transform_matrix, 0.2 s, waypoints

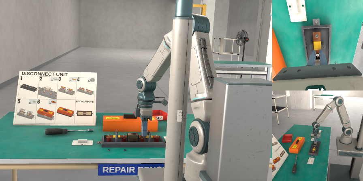R 436 161 900, 0 0 -100, -100 -2 0, 13. Base. Camera -860 358 1339, 98 -12 -18, -11 -99 4
matrix: 0.016 -1.000 -0.004 0.436 -1.000 -0.016 0.004 0.161 -0.004 0.004 -1.000 0.900; gripper: 0.013
base: 0.000 0.000 0.000

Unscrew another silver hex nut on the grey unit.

matrix: -0.451 -0.893 -0.001 0.433 -0.893 0.451 0.005 0.163 -0.004 0.003 -1.000 0.900
